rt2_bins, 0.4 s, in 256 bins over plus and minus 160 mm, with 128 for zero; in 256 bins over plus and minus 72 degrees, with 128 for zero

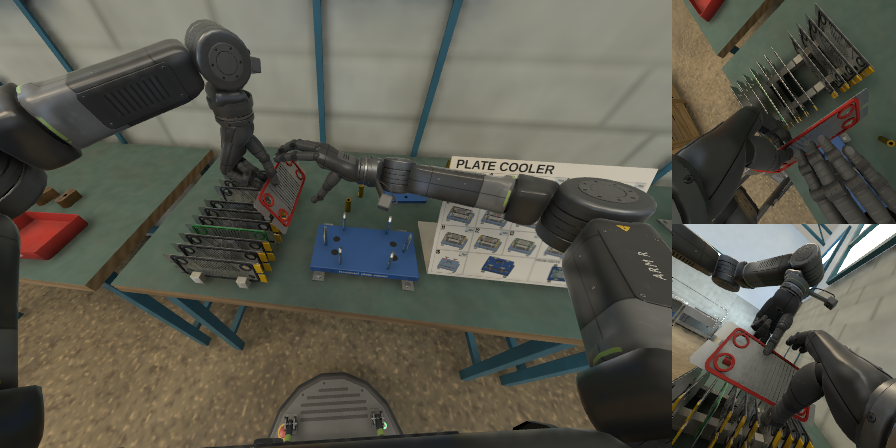R 507 62 227, 9 84 -54, 13 53 84, 96, tips 15 -17 120, 21 111 122, 4 111 123, -12 112 119, -28 109 99. L 483 115 243, -9 -55 -83, -14 -82 55, 0, tips 15 -40 124, 24 -54 125, 6 -54 125, -10 -42 56, -22 -42 51. Base. Head -3 46. Camera 91 -4 538, 67 -3 -75, -5 -100 0

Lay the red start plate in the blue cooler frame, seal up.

0 131 150 113 131 129 128 0 128 128 128 128 128 128 128 128 128 128 128 128 128 128 128 127 128 127 128 128 128 255 128 128 128 128 129 127 128 128 128 128 127 127 128 128 128 128 128 128 128 128
